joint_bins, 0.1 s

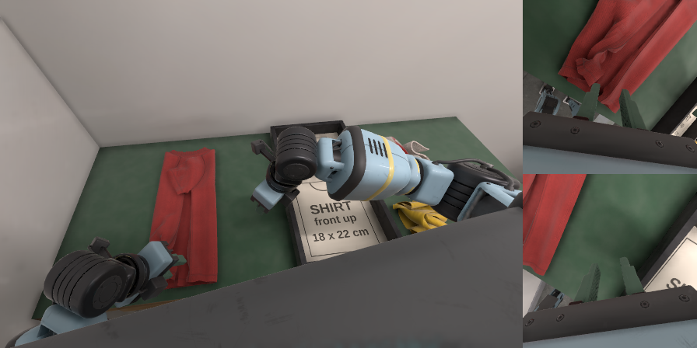R joints 65 36 -66 117 56 -87 35, 415 -108 895, 16 20 -97, 59 -81 -8, 33. L joints 13 15 -23 135 20 -100 61, 334 124 864, 30 -30 -91, 37 -84 40, 32. Torso joints 484. Base. Head -15 52. Camera 129 -20 1399, 59 -16 -79, -26 -97 0

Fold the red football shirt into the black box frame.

128 127 126 129 127 128 126 75 128 126 129 128 127 125 132 74 128 128 128 128 128 128
